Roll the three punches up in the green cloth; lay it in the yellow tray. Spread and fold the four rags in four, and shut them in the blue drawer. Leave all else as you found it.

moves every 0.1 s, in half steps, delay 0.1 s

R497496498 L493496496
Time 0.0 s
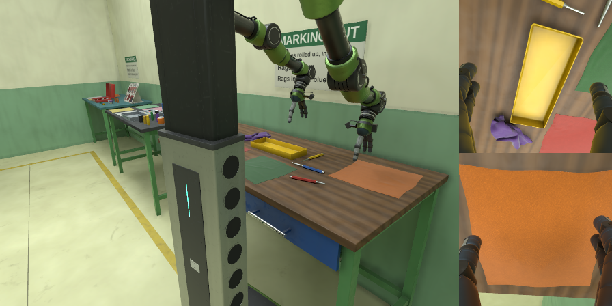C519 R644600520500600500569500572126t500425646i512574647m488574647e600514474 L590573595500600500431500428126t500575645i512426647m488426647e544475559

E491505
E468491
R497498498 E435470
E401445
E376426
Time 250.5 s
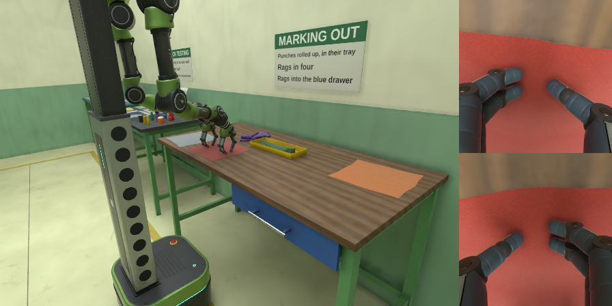C519 R495619605500600500421500439022t500481644i512520645m488520645e442535524 L467620640500600500579500561019t500517643i512481644m488481645e374535610

Rt500511496i500490498m500490498 L499502501t500488496i500511497m500511497
R499502499t500507498i500493499m500494499 L499502501t500494499i500506499m500506499
Rt500501501i500497500m500498500 L499502499t500513506i500492504m500492504
R499498499t500497502i500501501m500501501 L499498499t500516506i500489504m500489504
R499498499t500498502i500501501m500501501 Lt500515505i500488504m500488504
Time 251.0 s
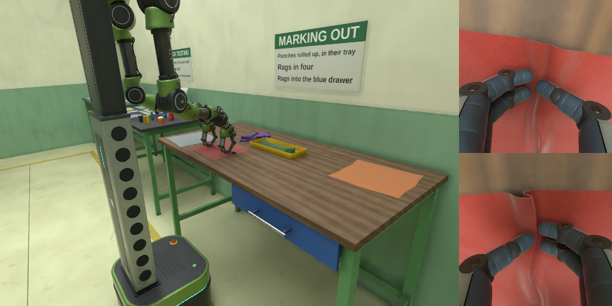C519 R495620605500600500421500439006t500489642i512512644m488512644e442535524 L467619641500600500579500561013t500515643i512485645m488485645e374535610

Rm500500501 Lt500511503i500490503m500490503
Ri500500501 Lt500509503i500491503m500491503
Rt500501500 Lt500509503i500491503
L496506499t500507502m500493502
Rt500499501m500501501 Lt500503501
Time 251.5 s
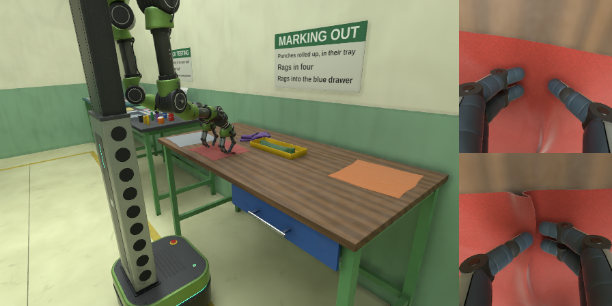C519 R495620605500600500421500439007t500488643i512512645m488513645e442535524 L468619641500600500579500561028t500524646i512479647m488479647e374535610

Rt500497502i500501501 Lt500501500i500496501m500496501
R499498499t500503499i500497499m500497499 L494504497t500494499i500504500m500504500
R499492499t500512495i500491497m500491497 L494500497t500493499i500505500m500505500
R499484499t500517492i500487495m500487495 L496492499i500505500m500506500
R499474499t500514493i500488495m500488495 L497482500t500494500i500505500m500506500
R500466500t500509496i500491497m500491497 L500470500t500495500i500506500m500506500
R501460501 L501462501t500495500i500506500m500506500
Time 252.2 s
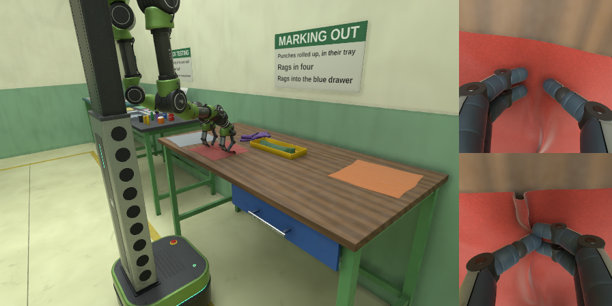C519 R496617605500600500421500438000t500498639i512505642m488505642e441535522 L467618641500600500579500561014t500516646i512484647m488485647e373535609

R504452504t500508496i500492497m500492497 L504452504t500495500i500506500m500506500
R507444507t500509496i500491497m500492497 L510444507t500495500i500506500m500506500
R512438508 L513438509t500495500i500506500m500506500
R513436509i500491496m500491496 L515436511t500495500i500506500
R515436511t500510495 L515436511t500495498i500505498m500505498
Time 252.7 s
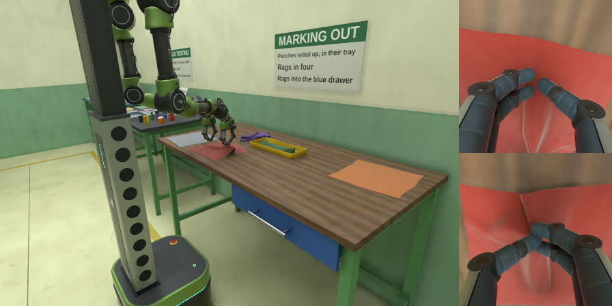C519 R497607607500600500421500439000t500498640i512504644m488504643e441535522 L469608642500600500579500561000t500509646i512493647m488494647e373535609

R515434511i500490496 L515436511t500487494i500511495m500511495
R515434511m500491496 L516434512t500480489i500516492m500517492
R516436512 L518436513t500483491i500513494m500514493
R518436513t500511495i500490495m500490496 L519436515t500491496i500507497m500508497
R519436515 L520438516t500498499i500502499m500503499
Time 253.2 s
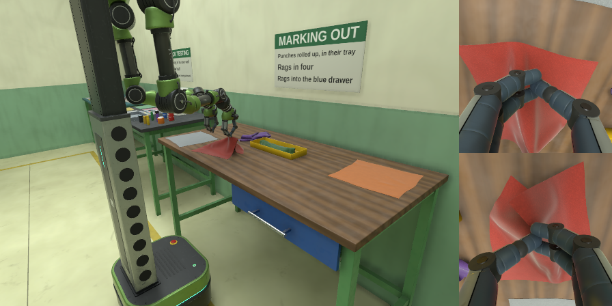C519 R500594609500600500421500439000t500498640i512503644m488504643e442535524 L472595644500600500579500561000t500502643i512498645m488498645e376535610

R518444513 L519442515t500502500i500499500m500499500
R515454511t500512494i500489495m500489495 L515452511t500501500i500499500
R509466508 L510466507
R504480504
Li500501500
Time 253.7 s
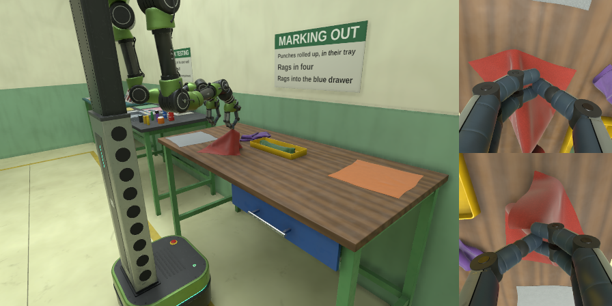C519 R504585612500600500421500438000t500499641i512503644m488503644e444535527 L476585647500600500579500561000t500505644i512496646m488497646e379535611

Rt500512493i500488494
Lm500501500
Lt500499500
hold
hold
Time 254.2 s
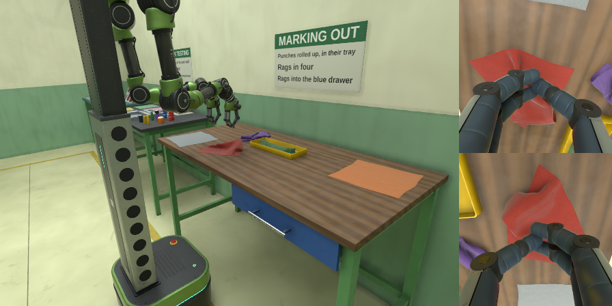C519 R504584612500600500421500439000t500499641i512503644m488504644e444535528 L476585647500600500579500561000t500505644i512496646m488497646e379535611

Rt500508496i500492496m500492496
Rt500501500i500497499m500497499
R499500499t500495502i500502501m500502501 L497500497500498500500
R500506494t500495502i500503501m500503501 L493506490500494500500t500498499i500502499m500502499
R501514490500502500500t500496502i500503501m500503501 L488514481500486500500i500501499
R504526484500504500500t500495502i500504501m500503501 L480524468500478500500t500501500i500498500m500499500
R503536479500506500500t500492502i500506501m500506501 L474534457500468500500t500506501i500494500m500494500
R505544477500508500500t500492501i500507501m500507501 L469540448500462500500t500509501i500491500m500491500
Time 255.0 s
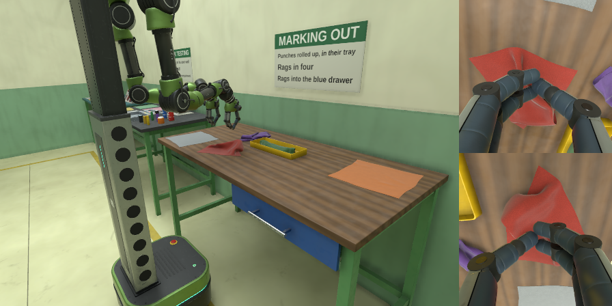C519 R504587610500600500420500439000t500493644i512507646m488507646e444535527 L474588644500600500574500568000t500505644i512496646m488496646e377535610

R505546474500508500500t500492501i500507501m500507501 L465546443500458500500i500493501
R506548476500508500500 L465548441500456500500t500507501i500493501m500492501
R506548473500508500500t500496500i500505500m500505500 L466548442500456500500t500506500i500494500m500493500
R506550473501508499500t500497500m500503500 L466548442501456499500i500495500m500495500
R506550473501508499500t500496500i500504500m500504500 L465548443500456500500t500505500i500495500m500495500
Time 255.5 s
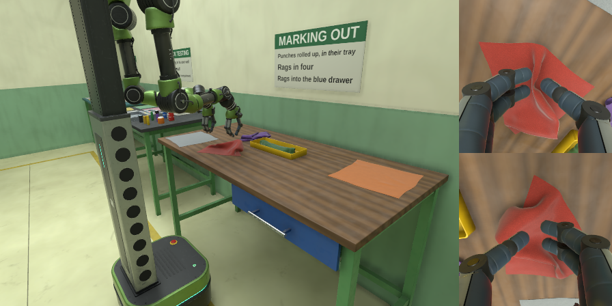C519 R506596606500600500417500444015t500483645i512516647m488516647e442535524 L468597633500600500552500586014t500516645i512485646m488485646e373535609

R506550473500508500500i500503500m500503500 L465548441500456500500
R507548474500508500500t500496500i500504500m500504500 L466546442500456500500t500504500i500495500m500496500
R506546476500508500500 L467544445500458500500t500503500m500497500
R505542477500508500500t500497500i500503500m500503500 L470540450500462500500t500503500i500497500m500497500
R503534481 L474532460500470500500
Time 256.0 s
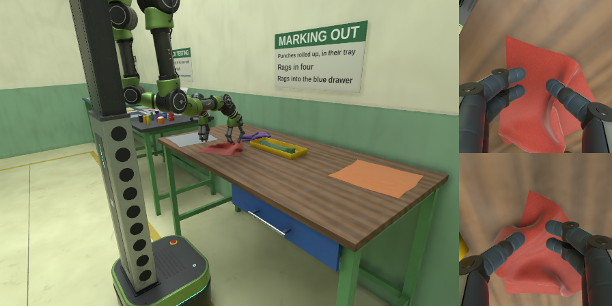C519 R507606601500600500414500449025t500478645i512521647m488520647e442535523 L462606622500600500524500597025t500522645i512479646m488480646e372535609

R501524487t500499500 L483522471500478500500
hold
L494506492
hold
hold
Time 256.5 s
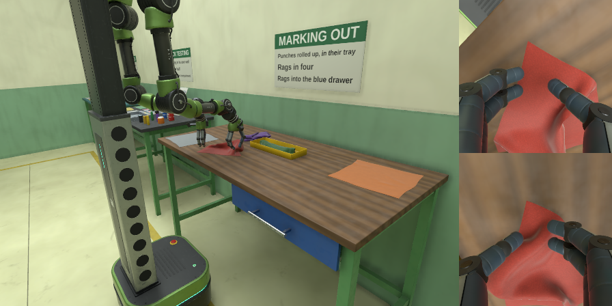C519 R508610599500600500413500450028t500477645i512522647m488522647e441535523 L459610617500600500512500599028t500523646i512478646m488478647e373535609

hold
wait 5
R497506500 L499506504
R494514500 L498514509
R492524500 L495526514
R490532499 L494532516
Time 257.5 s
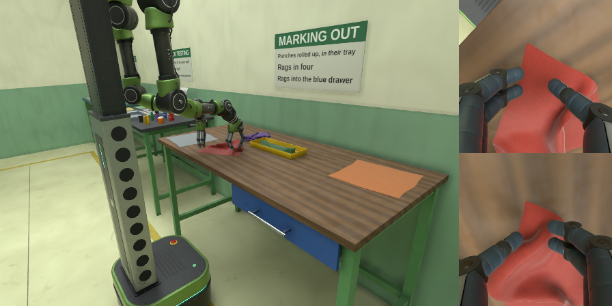C519 R507612599500600500413500450028t500477645i512522647m488522647e442535523 L459612618500600500512500599028t500523646i512478646m488478647e373535609

R491532498 L495534514
R494530497 L498530509
R496524499 L497524503
R499518499 L497518500
hold
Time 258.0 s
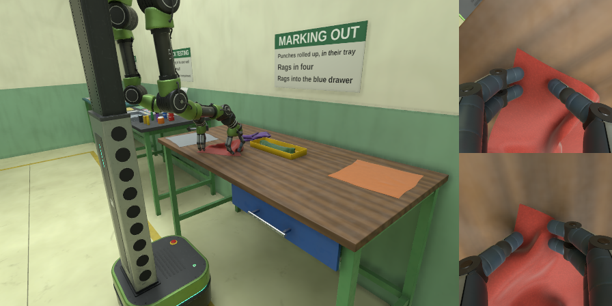C519 R506618599500600500413500450028t500477645i512522647m488522647e442535524 L458618620500600500512500599028t500523646i512478646m488478647e374535609

R499504499
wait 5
L497500500
hold
hold
R499500499
R499502499 L497502500
R499504499 L497504500
